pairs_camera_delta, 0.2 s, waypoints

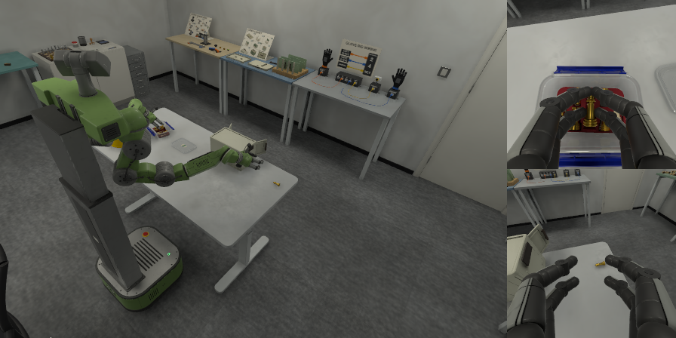R 18 -44 1561, 63 10 77, 62 53 -57, 40, tips 18 -28 147, 18 28 146, -18 28 147, -18 -28 146. L -704 -329 2092, 40 41 82, 62 53 -58, 0, tips 18 6 146, 18 -7 146, -18 -14 146, -18 12 147. Base. Camera 1202, 6 -76 -64

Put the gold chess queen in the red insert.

R: position x=+0 y=+0 z=+0 rotation rx=-0.1 ry=+0.0 rz=+0.0 | L: position x=-2 y=+13 z=+11 rotation rx=+0.2 ry=-0.1 rz=-0.6 thumb thumb_x=+0 thumb_y=-1 thumb_z=-1 index index_x=+0 index_y=+3 index_z=-1 middle middle_x=+0 middle_y=+6 middle_z=-2 ring ring_x=+0 ring_y=-6 ring_z=-2 | base forward=+0 left=+0 turn_left=+0.0
